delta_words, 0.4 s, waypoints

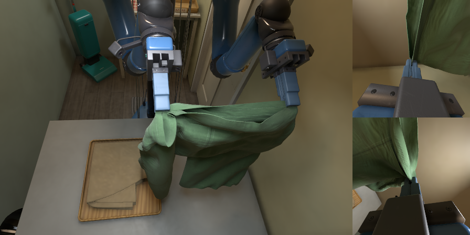R 4 306 236, 12 36 -92, 5 -93 -36, 5. L 282 306 270, 11 37 -92, -5 93 37, 3. Base. Camera 937, 9 82 56, 99 -10 0

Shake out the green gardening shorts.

R left 1 down 13 away 4 tipaway 1 close 5 L down 13 away 4 tipaway 2 close 2 B500500500
